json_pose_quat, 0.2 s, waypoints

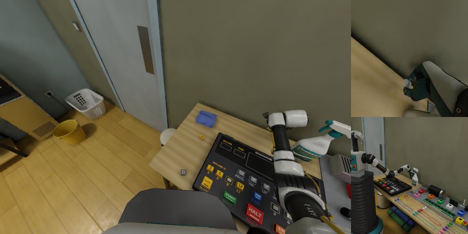R 517 -594 58, -14 -22 -97, 84 -55 0, 9, tips 15 31 124, 15 64 125, 7 45 64, -10 43 57, -22 41 52. Base. Camera 77 -1 649, 66 4 -75, 5 -100 0
{"arm": {"position": [0.517, -0.594, 0.058], "rotation": [0.064, 0.872, 0.472, -0.115], "gripper": 0.009, "thumb": [0.015, 0.031, 0.124], "index": [0.015, 0.064, 0.125], "middle": [0.007, 0.045, 0.064], "ring": [-0.010, 0.043, 0.057], "little": [-0.022, 0.041, 0.052]}, "base": [0.000, 0.000, 0.000]}

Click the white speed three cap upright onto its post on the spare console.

{"arm": {"position": [0.508, -0.580, 0.095], "rotation": [0.073, 0.819, 0.559, -0.107], "gripper": 0.000, "thumb": [0.015, 0.037, 0.123], "index": [0.016, 0.058, 0.124], "middle": [0.007, 0.044, 0.066], "ring": [-0.010, 0.042, 0.058], "little": [-0.021, 0.041, 0.053]}}
